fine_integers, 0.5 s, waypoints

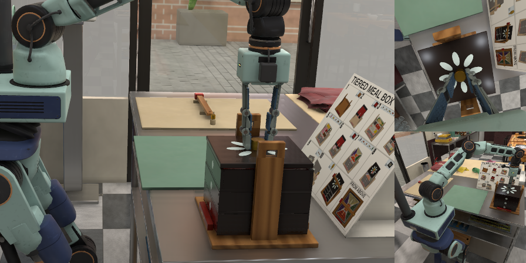R 508 -415 191, 1 0 -100, 100 1 1, 31. Base. Camera 193 -1682 578, 14 95 -28, 99 -13 5
50777,-41453,19069,22114,22277,132,3116,0,0,0

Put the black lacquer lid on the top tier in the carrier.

50916,-41524,18780,21999,22373,137,1739,-2,32,-1
